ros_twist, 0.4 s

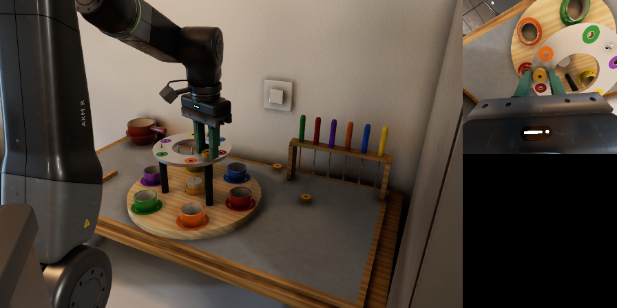R 398 -266 175, 0 0 -100, 86 51 0, 33. Base. Camera -337 -146 511, 88 -21 -42, -23 -97 -1

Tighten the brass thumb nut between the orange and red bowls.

twist: {linear: {x: 0.001, y: 0.000, z: -0.001}, angular: {x: 0.00, y: 0.00, z: -0.14}}
gripper: {position: 0.016}
cmd_vel: {linear: {x: 0.000, y: 0.000}, angular: {z: 0.000}}
